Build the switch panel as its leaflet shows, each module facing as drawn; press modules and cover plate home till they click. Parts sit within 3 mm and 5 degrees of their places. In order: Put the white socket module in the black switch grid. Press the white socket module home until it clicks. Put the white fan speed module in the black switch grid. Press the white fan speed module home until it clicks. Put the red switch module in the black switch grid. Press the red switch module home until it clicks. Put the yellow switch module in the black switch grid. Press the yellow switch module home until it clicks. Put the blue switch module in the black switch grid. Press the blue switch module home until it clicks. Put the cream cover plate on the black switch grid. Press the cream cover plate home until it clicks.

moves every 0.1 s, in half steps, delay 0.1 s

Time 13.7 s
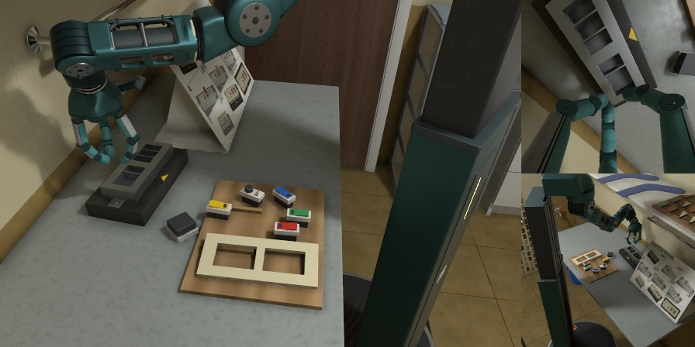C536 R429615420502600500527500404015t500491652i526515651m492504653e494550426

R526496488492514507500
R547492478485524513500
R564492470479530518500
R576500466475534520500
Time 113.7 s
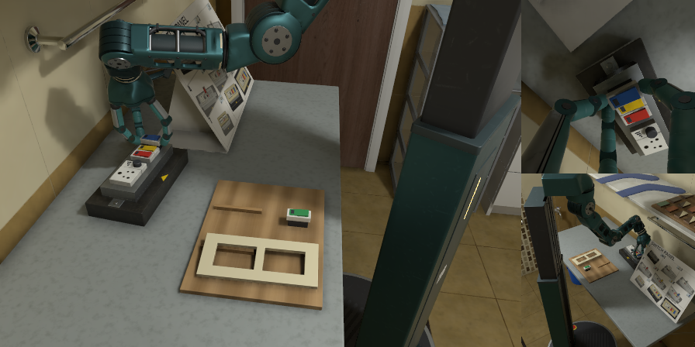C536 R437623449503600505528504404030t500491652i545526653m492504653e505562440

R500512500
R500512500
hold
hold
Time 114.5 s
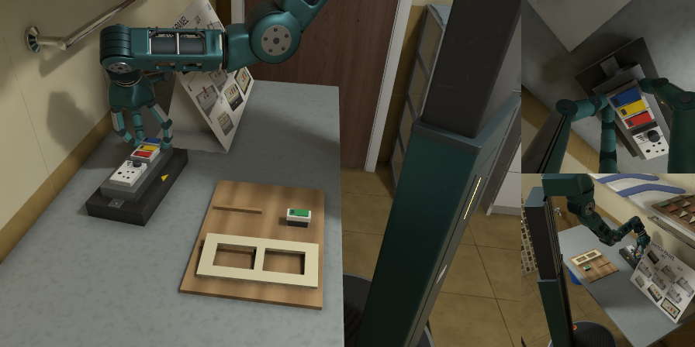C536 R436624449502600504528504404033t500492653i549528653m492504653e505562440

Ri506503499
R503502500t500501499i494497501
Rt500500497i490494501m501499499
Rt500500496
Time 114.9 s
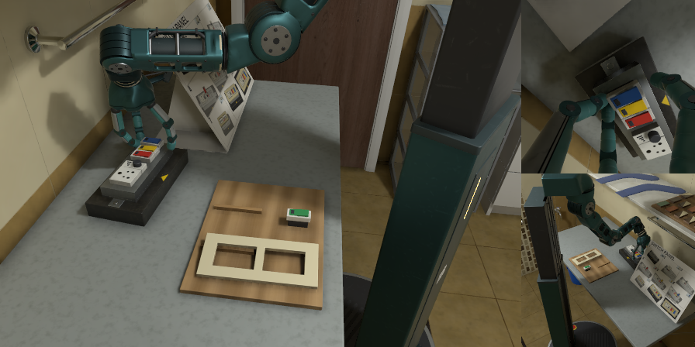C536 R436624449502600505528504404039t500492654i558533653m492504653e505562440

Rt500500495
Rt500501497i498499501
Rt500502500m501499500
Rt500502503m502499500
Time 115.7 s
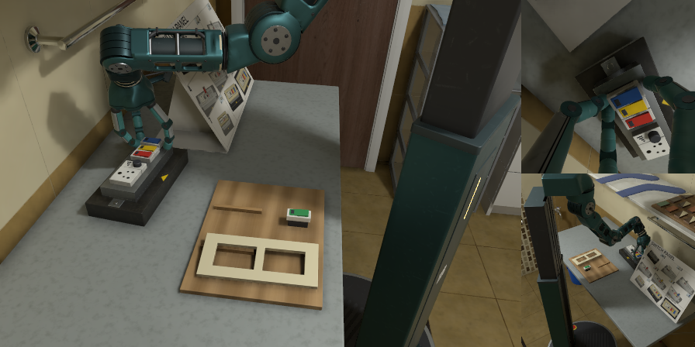C536 R436624449502600505528504404033t500494654i552530653m492505653e505562440

R497488500t500500498
R499478498t500498498i501500499
R504472499t500498499
R511474498i501501499m501499499
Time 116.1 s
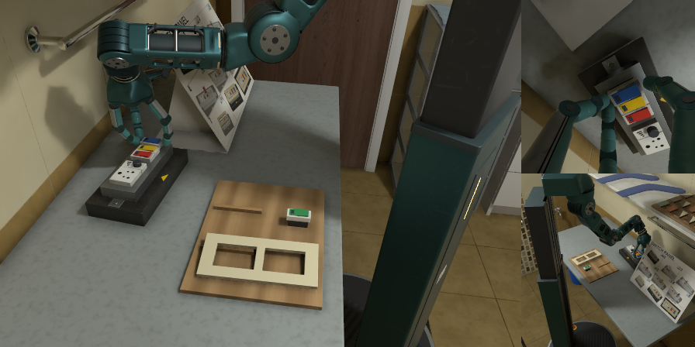C536 R436621449503600504528504404035t500493653i552530653m492505653e505562440

R524484495503500500500
R535494491
R535504491503500500500
R524510495
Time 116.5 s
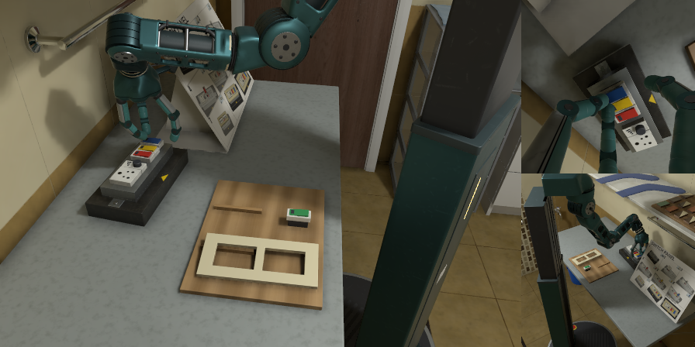C536 R442619448502600506528505404036t500492653i553531652m492505653e511565439

R511516498
R504522499
R506532500m501499500
R507536502
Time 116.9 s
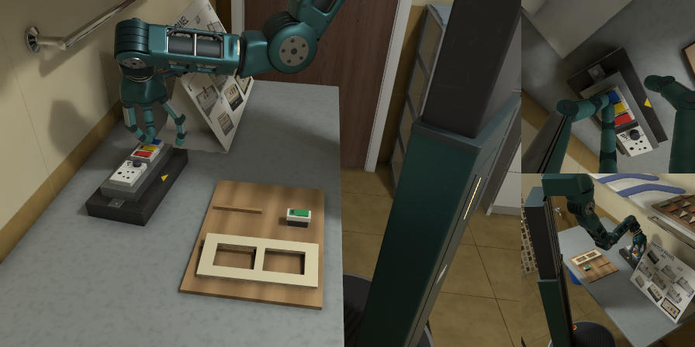C536 R443621447501600506528506404035t500492653i553531652m493504652e512566439

R507532502m501500502
R510532502m500500503
hold
Rm498501504
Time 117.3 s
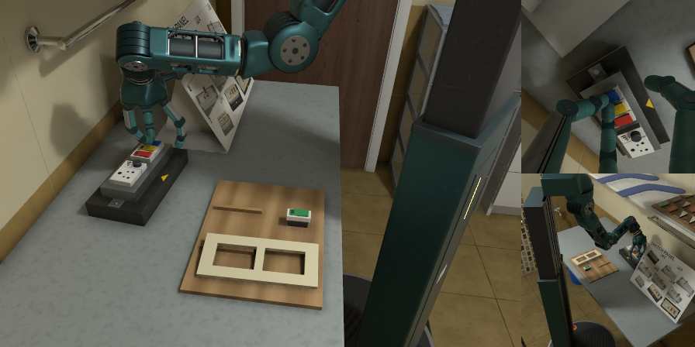C536 R443621447500600506528506404034t500491653i553531652m495503651e512566439

Rt500500499m496502504
R511532504m494503505
Rt500489500i481489502m484509502
R512526505t500480500i473484500m474515500
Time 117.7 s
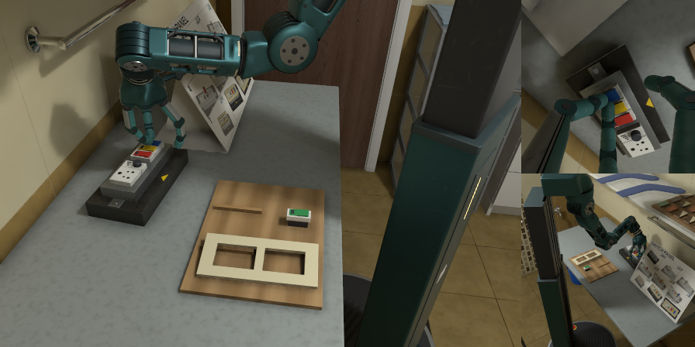C536 R443622447500600506528506404034t500490652i552530653m496503651e512566439

R512516505t500474501i482489499m465520500
R510494499500500500500t500472501i497498498m459524500
R509474489500498506500t500480500i509505499m456526500
R517468474497498518500t500484500i514508500m463521497
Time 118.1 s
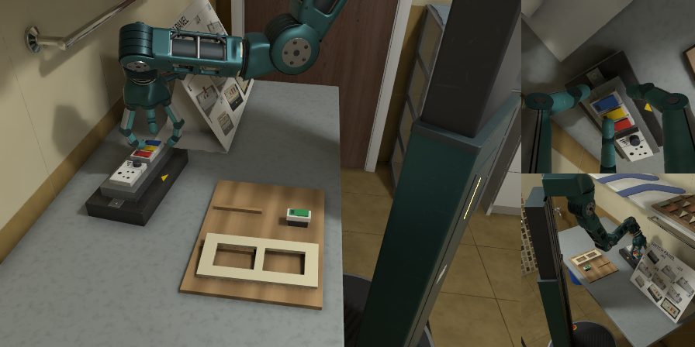C536 R445621447499600506528506404073t500457652i535520652m455526649e515568440

R532468461494496532500t500485500i515509500m489506502
R550474451490494546500t500484500i516509500m499500504
R561480442488494556500t500483500i516509500m500500505
R567486437483492557500t500483500i516509500m494504503
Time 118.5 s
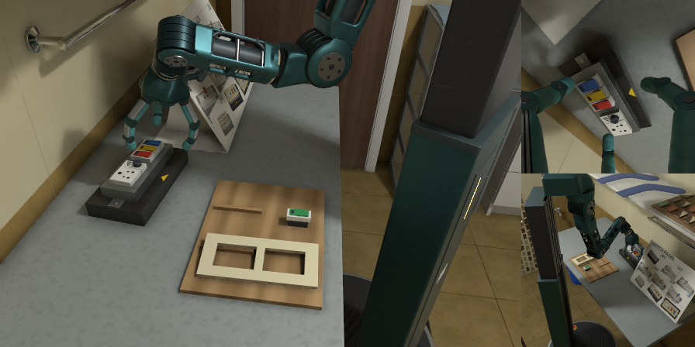C536 R453615437470595500529509405112t500437653i554531653m441534651e536575442

R568488432479488555500t500487500i512507500m492504502
R570490428477482552500
R572490424477478544500m498501500
R572494421481474527500
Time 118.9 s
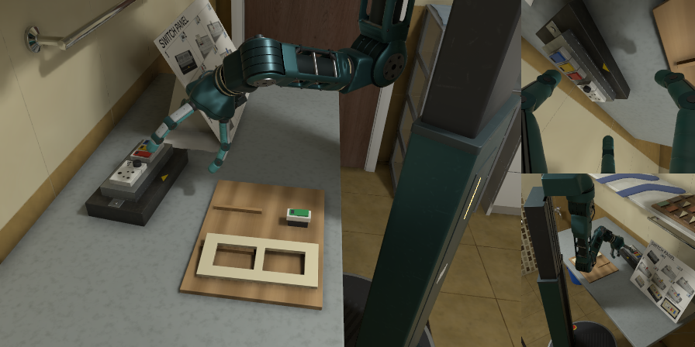C536 R465612424442580485535508407135t500424653i565538653m434538653e557577450

R574498417491472511500
R571506417504470489500
R567512418515470474500
R559518419524470461500
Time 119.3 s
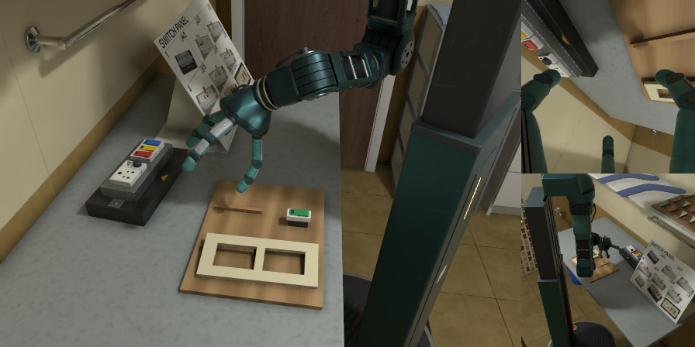C536 R479612407444577471552507415136t500424653i566538653m434538653e563575460

R556526424533472455500
R553530427537474454500
R553534430538476456500
R551538434538476459500
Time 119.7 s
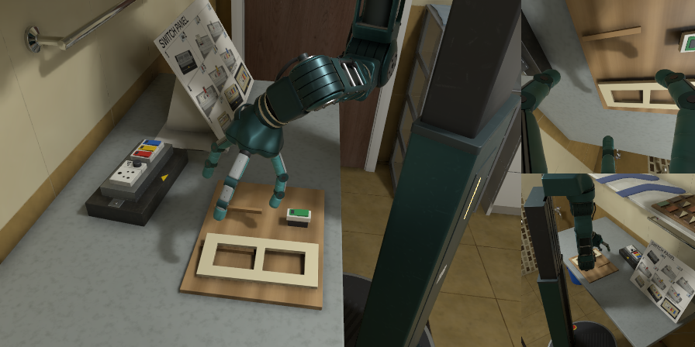C536 R492618392474595484569507428136t500424653i566538653m434538653e553577448

R547538441537478463500
R536528453529484472500
R523518469518488481500
R512510487509494489500
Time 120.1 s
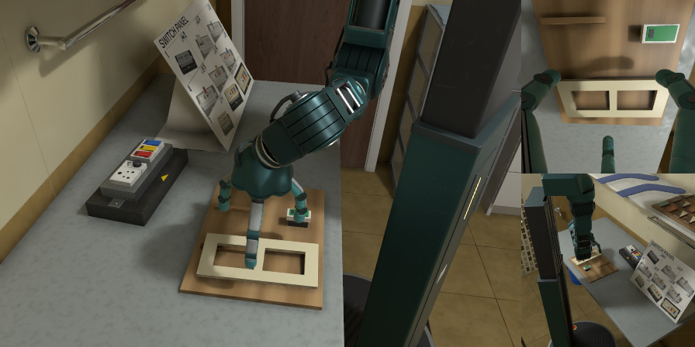C536 R501625381498600506580505440136t500424653i566538653m434538653e544574427

hold
hold
hold
R499510496496500501500
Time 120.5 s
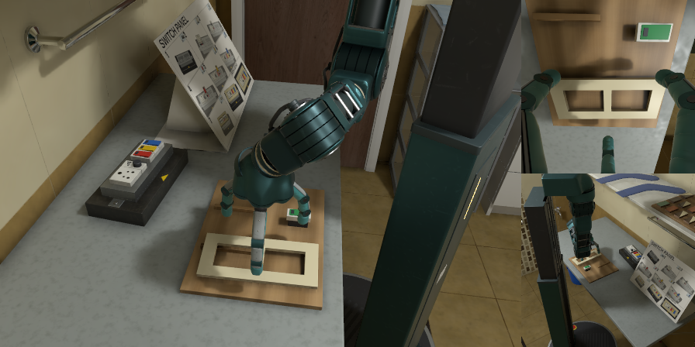C536 R502626381500600508580504441136t500424653i566538653m434538653e543574426

R498522491494500502500
R498534494
R500538497
R500536500
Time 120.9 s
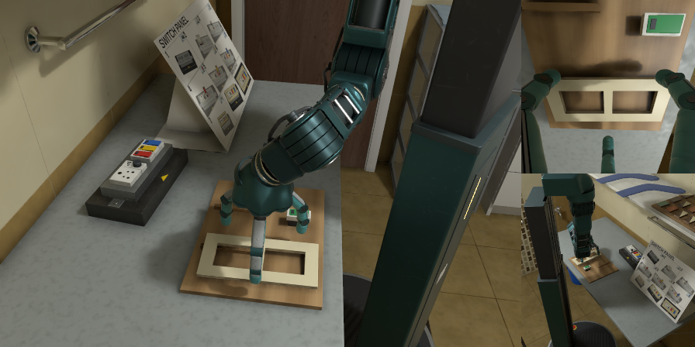C536 R502631380499600505580504440136t500424653i566538653m434538653e543574426

R500530500
R500520500
R500510500
R500504500
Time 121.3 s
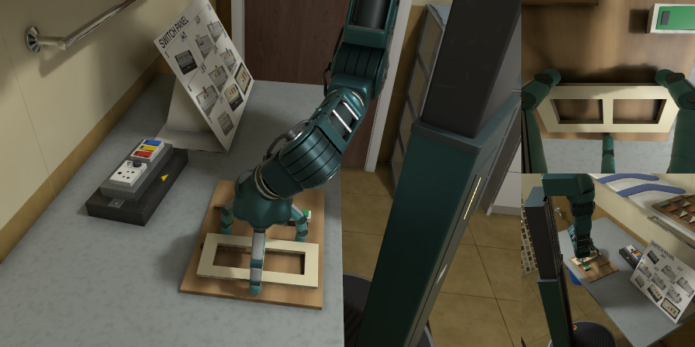C536 R502636380499600505580504440136t500424653i566538653m434538653e543574426

hold
hold
hold
Rm514492502
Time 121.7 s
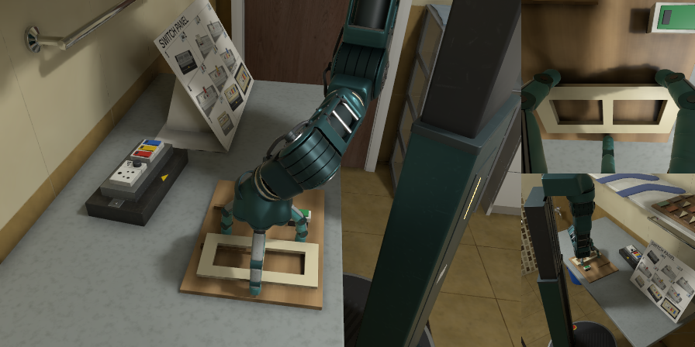C536 R502637380499600505580504440136t500424653i566538653m434538653e543574426

Rm515491502
Rm518489502
Rm520488500
Rm522487500
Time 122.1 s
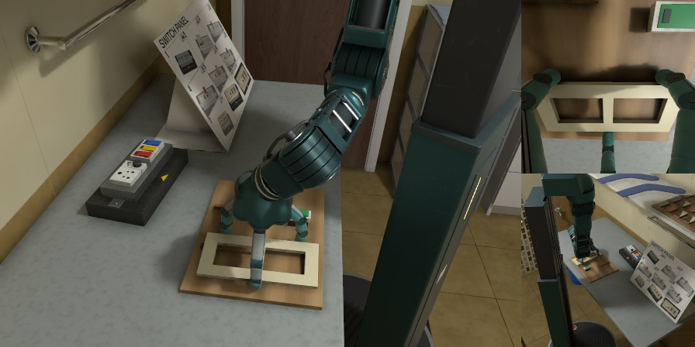C536 R502636379499600504580504440127t500423652i566538653m446531654e543574426

Rm523487499
Ri499499500m524486498
Rt500502500
Ri498498501m523487499
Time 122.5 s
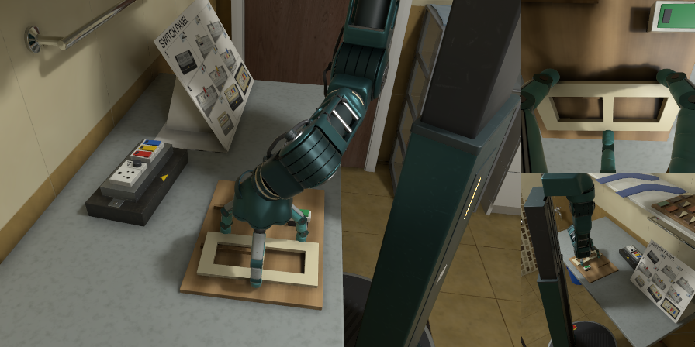C536 R502636379499600504580504440127t500422652i567539652m447530654e543574426

Ri497498501
hold
hold
R501492502
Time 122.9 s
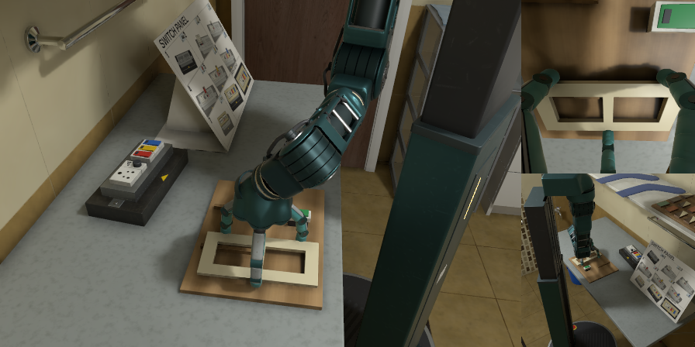C536 R502636379499600504580503440127t500423652i567539652m447530654e543574426

R500478503
R498460501498502501500
R494448502494508502500
R486448512487520506500
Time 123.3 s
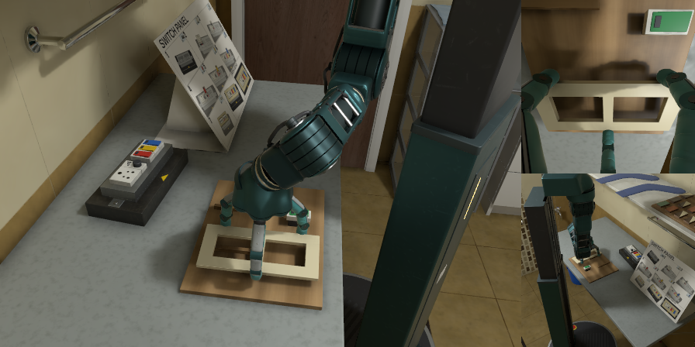C536 R502631380499600504580503439127t500423652i567539652m447530654e544574427

R476458521478532511500
R468468528468544515500
R465474530462552514500
R465478533461556513500
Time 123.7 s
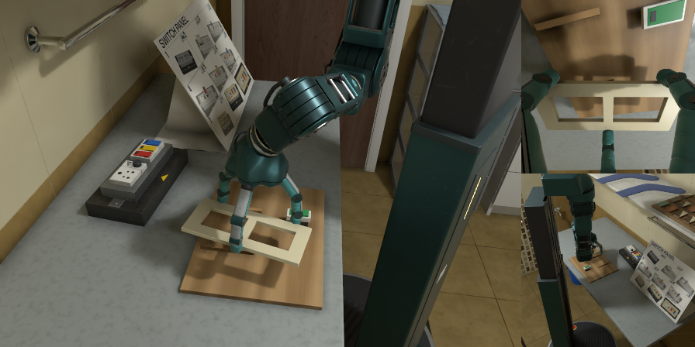C536 R496622383489599487562496421127t500423652i567539652m447530654e545575433

R464478534460558511500
R464476532460558509500
R464476532461558507500
R465476530461560504500
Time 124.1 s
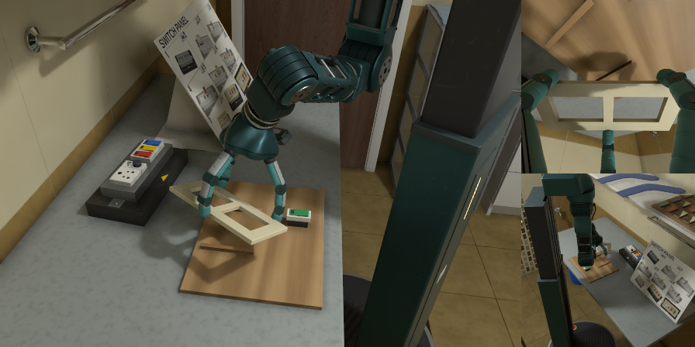C536 R488617390472590467526474407127t500423652i567539652m447530654e548577442

R467478529461560504500
R467476529462560502500
R467478529462558499500
R468478528460558497500
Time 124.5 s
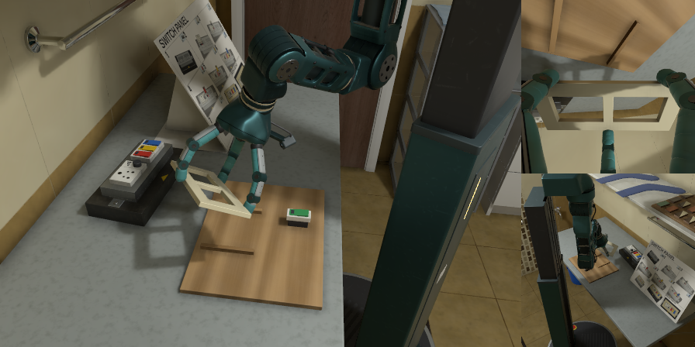C536 R481612396454579459488449415127t500422652i567539652m447530654e552577446

R468480528462560496500
R468480528462560493500
R468482528462558490500
R470484526463558487500
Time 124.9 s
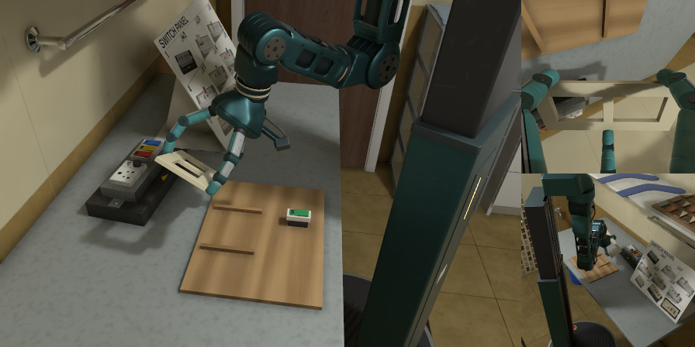C536 R474608402440570461454430445127t500422652i567539652m447530654e553577448

R469488525463558485500
R469490525463558482500
R468494528464558481500
R469496525466558479500
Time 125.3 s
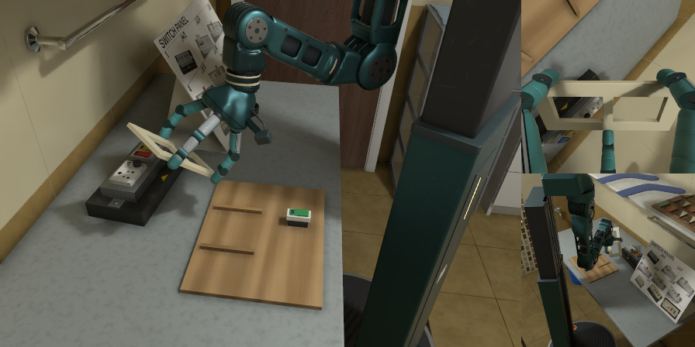C536 R467605407433568470432428489127t500422652i567539652m447530654e551577447

R469498525468558478500
R469500525468558475500
R469502525468558475500
R469506525469558474500
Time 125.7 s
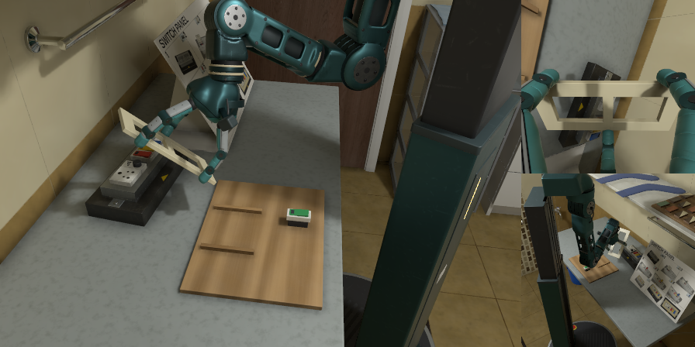C536 R460605413435574482427446541127t500422652i567539652m447530654e544576445

R469508525472560471500
R469508525475560471500
R469510522475560471500
R469512522475560471500
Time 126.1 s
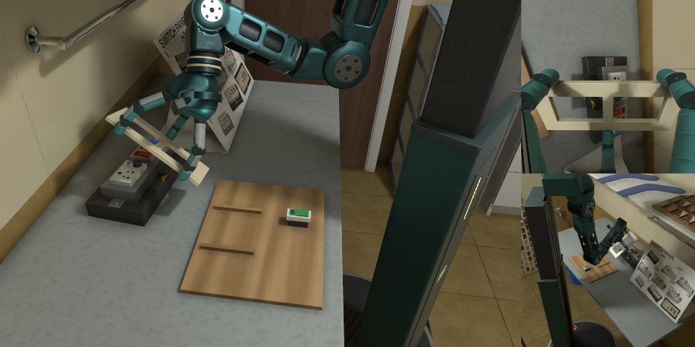C536 R454607418445583492441468574127t500422652i567539652m447530654e538576445

R469512522478560472500
R469512522479560470500
R469514522481562472500
R469514522481562472500
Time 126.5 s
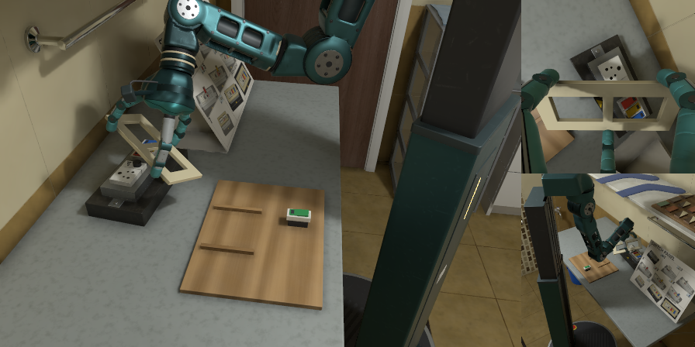C536 R447611423464593499479493598127t500422652i567539652m447530654e528573446

R469516522484562472500
R469514522485562471500
R472514522488564471500
R472514522491564471500
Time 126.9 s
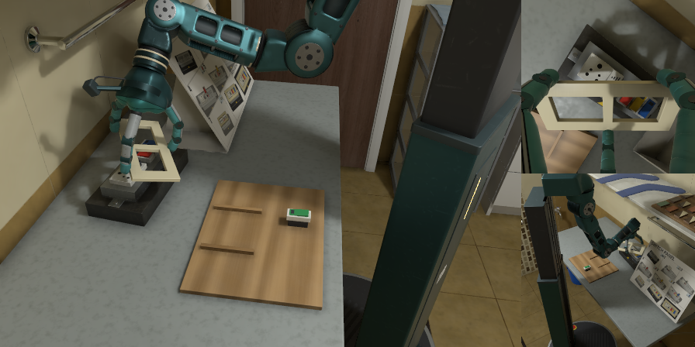C536 R442614428484599500524504597127t500422652i567539652m447530654e520570447

R472516522492564473500
R473516521495558473500
R478516517496550477500
R485514510498534486500
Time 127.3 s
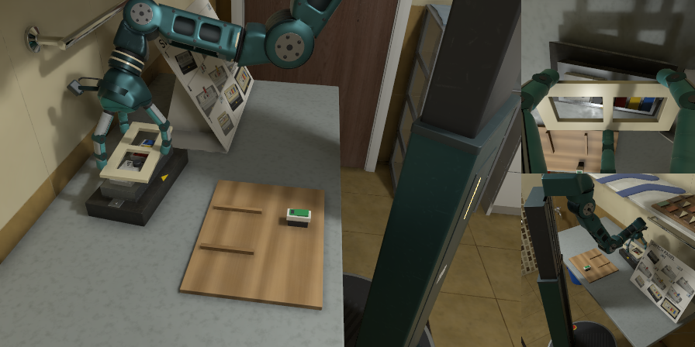C536 R437618432504600498562499579127t500422652i567539652m447530654e511566447

R492512507501520492500
hold
hold
hold
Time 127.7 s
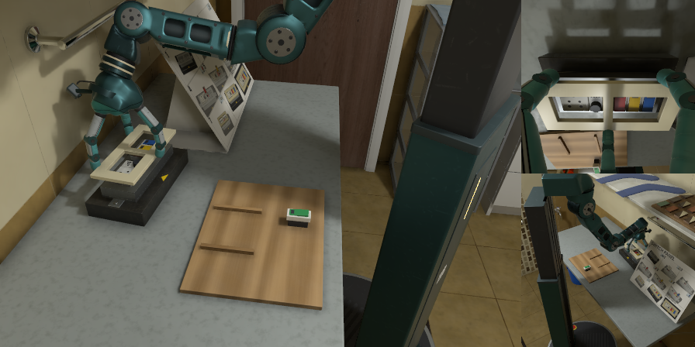C536 R436619433508600497569497573127t500422652i567539652m447530654e509565447

R500504500501502502500
R498508501501506502500
R500510500
R500510500
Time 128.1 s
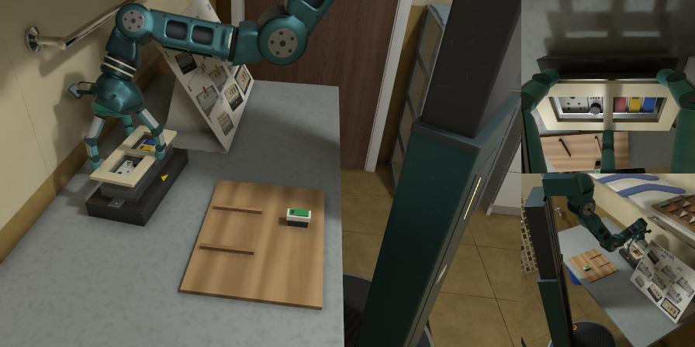C536 R436620433507600498571497571127t500422652i567539652m447530654e510565447

R500510500
R500510500
hold
hold
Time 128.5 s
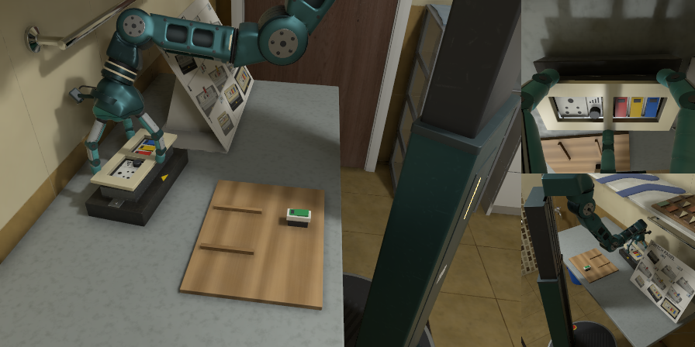C536 R436623433507600498571497571127t500422652i567539652m447530654e510565447

hold
R503500500499498498500
hold
R500500500499498498500
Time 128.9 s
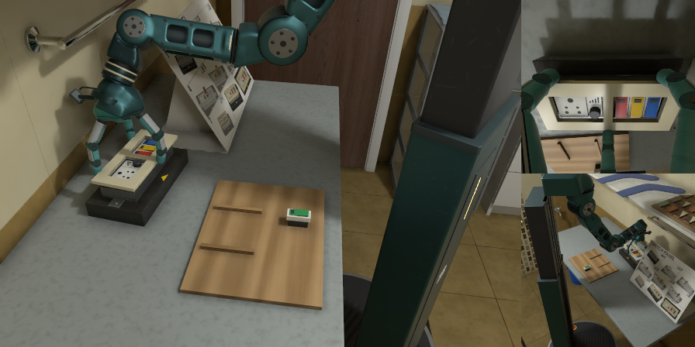C536 R436623433508600497570497571127t500422652i567539652m447530654e510565447

hold
hold
hold
hold
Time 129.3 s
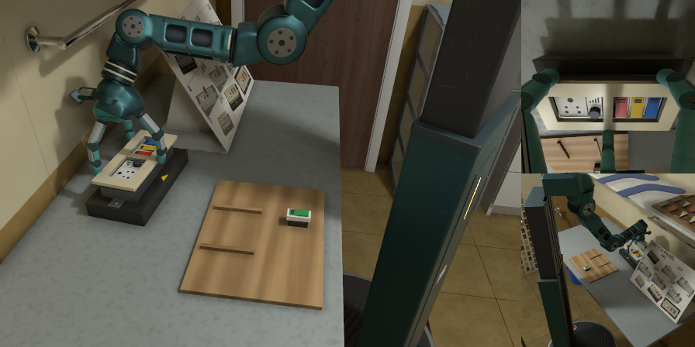C536 R436623433508600497569497572127t500422652i567539652m447530654e510565447

R500500500
R500504500
R500506500
R500508500
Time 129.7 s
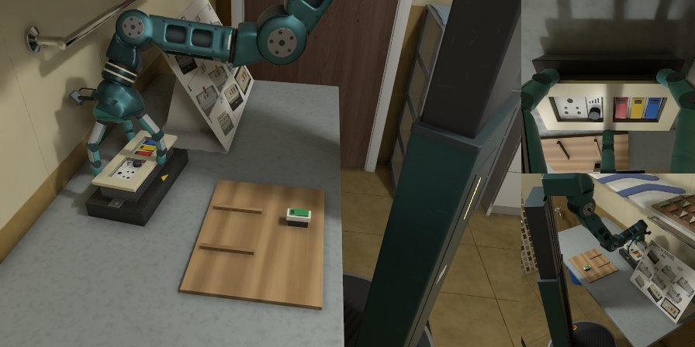C536 R436624433508600497569497572127t500422652i567539652m447530654e510565447

R500510500
R500510500
R500506500
hold
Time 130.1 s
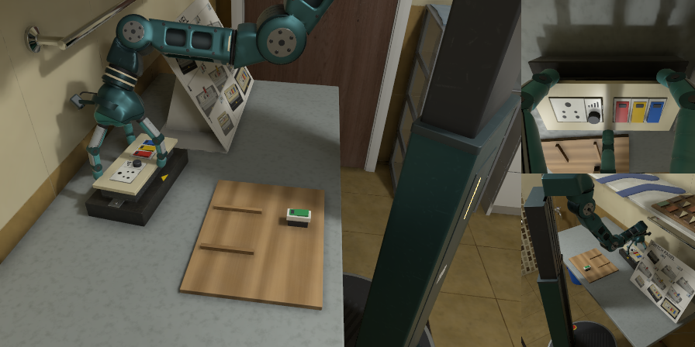C536 R436625433508600497569497572127t500422652i567539652m447530654e510565447

hold
Rt500501500i499499500m511493500
Rt500501500i500500501m500500501
R500498500t500499500i501501500m499500500
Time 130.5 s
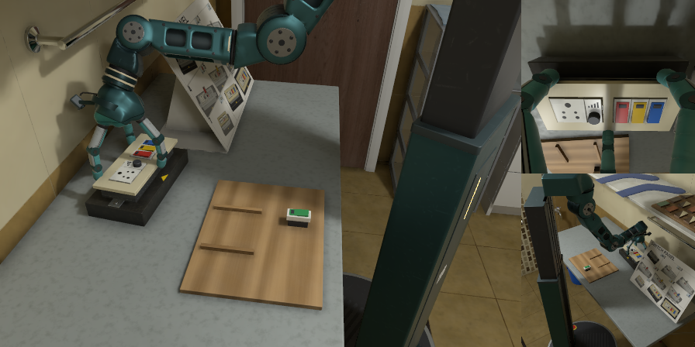C536 R436625433508600497569496572128t500423652i567539652m447531654e509565447

R498494501t500498500i502501500m499500500
R498486501t500497500i502501500m499500500
R500480500501500502500t500496500i503502500m499501500
R503476500502500509500t500498500m494503500
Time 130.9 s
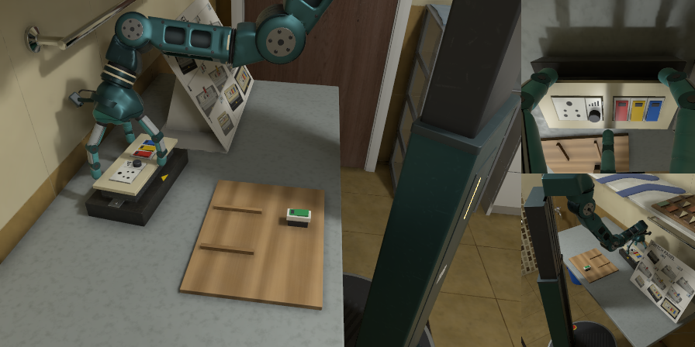C536 R435623433508600497570497572133t500420652i569540652m445532654e509565447

R503478500505500514500t500501500i501500500m490506499
R503484500505500512500i498499500m490506499
Rt500502500i497498500m493504498
Rt500502501
